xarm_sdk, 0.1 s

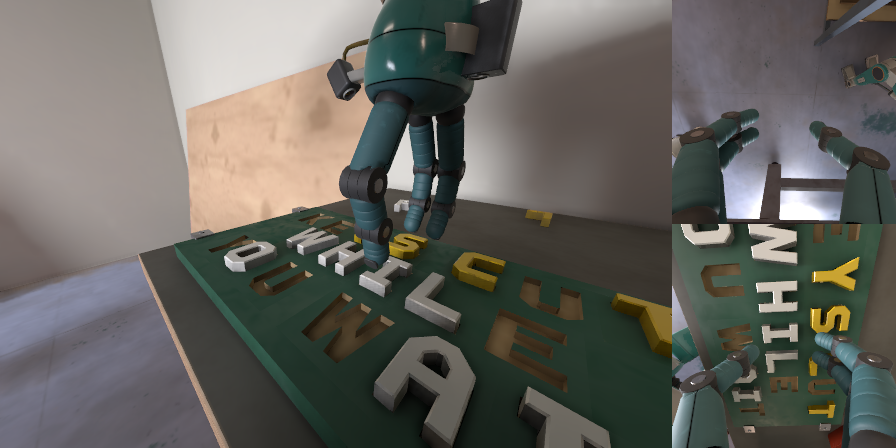R 360 38 64, 0 0 -100, 91 -41 -1, 60, tips 0 -37 146, 12 42 148, -12 40 147. L 252 637 153, 0 0 -100, -43 -90 0, 56, tips 0 37 145, 12 -35 147, -12 -36 146. Base. Camera 183 32 131, 88 32 -34, 34 -94 0
right.set_servo_cartesian([360.3, 37.6, 63.7, -179.7, -0.1, 66.0])
right.set_gripper_position(407)
right.move_thumb(0.0, -36.6, 145.8)
right.move_index(11.5, 42.2, 147.5)
right.move_middle(-11.5, 39.6, 147.1)
left.set_servo_cartesian([251.5, 636.7, 152.6, -179.8, -0.1, -25.5])
left.set_gripper_position(378)
left.move_thumb(0.0, 37.4, 145.4)
left.move_index(11.5, -35.4, 146.6)
left.move_middle(-11.5, -36.1, 146.4)
base.move(0.0, 0.0, 0.0)

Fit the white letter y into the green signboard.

right.set_servo_cartesian([376.4, 2.1, 79.5, -179.7, -0.1, 64.1])
right.set_gripper_position(500)
right.move_thumb(0.0, -45.5, 145.6)
right.move_index(11.5, 46.1, 146.8)
right.move_middle(-11.5, 45.9, 146.6)
left.set_servo_cartesian([251.7, 636.6, 152.7, -179.8, -0.1, -25.5])
left.set_gripper_position(377)
left.move_thumb(0.0, 37.1, 145.3)
left.move_index(11.5, -36.1, 146.7)
left.move_middle(-11.5, -36.3, 146.3)
base.move(-0.1, -0.1, 0.0)
